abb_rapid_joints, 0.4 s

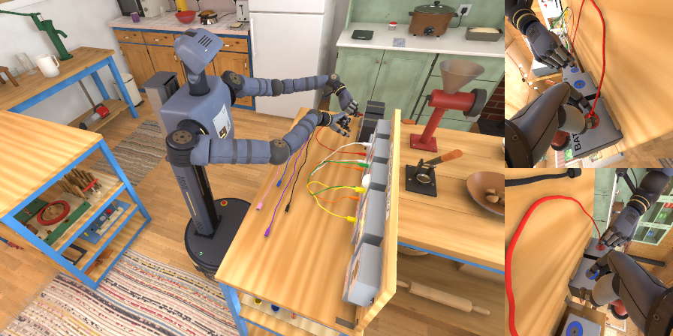R joints 76 -19 -91 55 24 -43 -2, 628 282 919, 81 -8 -58, 10 99 0, 12, tips 16 28 124, 15 66 125, 7 44 74, -10 40 66, -22 39 59. L joints 45 53 -24 56 114 -67 -140, 669 457 916, 84 -8 -53, 9 100 0, 2, tips 15 -35 125, 15 -60 126, 6 -43 74, -10 -40 66, -22 -40 60. Torso joints 644. Base. Camera 522 -786 1691, -25 67 -70, 96 28 -7
T_ROB_R: MoveAbsJ [76.4,-18.9,-91.1,55.3,23.8,-42.8,-2.4], vmax, fine, tool0;
T_ROB_R: g_MoveTo 12.3;
T_ROB_R: Set_thumb [15.5,27.7,124.2];
T_ROB_R: Set_index [14.8,66.1,125.0];
T_ROB_R: Set_middle [6.5,43.9,73.9];
T_ROB_R: Set_ring [-9.6,40.3,65.6];
T_ROB_R: Set_little [-21.6,38.7,59.1];
T_ROB_L: MoveAbsJ [44.6,53.2,-24.2,56.3,113.8,-67.0,-140.5], vmax, fine, tool0;
T_ROB_L: g_MoveTo 1.8;
T_ROB_L: Set_thumb [14.9,-34.8,124.6];
T_ROB_L: Set_index [15.5,-60.1,125.7];
T_ROB_L: Set_middle [6.2,-43.1,73.9];
T_ROB_L: Set_ring [-9.9,-40.2,65.9];
T_ROB_L: Set_little [-21.6,-39.5,59.5];
Set_torso [644.4];
Set_base [0.0,0.0,0.0];

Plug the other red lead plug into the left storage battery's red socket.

T_ROB_R: MoveAbsJ [76.4,-18.8,-91.1,55.4,23.8,-42.8,-2.4], vmax, fine, tool0;
T_ROB_R: g_MoveTo 12.0;
T_ROB_R: Set_thumb [16.0,28.2,123.8];
T_ROB_R: Set_index [15.1,65.2,125.2];
T_ROB_R: Set_middle [6.5,44.0,74.2];
T_ROB_R: Set_ring [-9.6,39.6,65.1];
T_ROB_R: Set_little [-21.3,38.8,59.0];
T_ROB_L: MoveAbsJ [44.7,53.3,-24.2,56.3,113.8,-67.0,-140.4], vmax, fine, tool0;
T_ROB_L: g_MoveTo 0.1;
T_ROB_L: Set_thumb [16.9,-53.6,118.4];
T_ROB_L: Set_index [18.6,-44.3,119.5];
T_ROB_L: Set_middle [6.2,-43.2,69.5];
T_ROB_L: Set_ring [-9.9,-40.2,61.5];
T_ROB_L: Set_little [-20.4,-39.5,56.1];
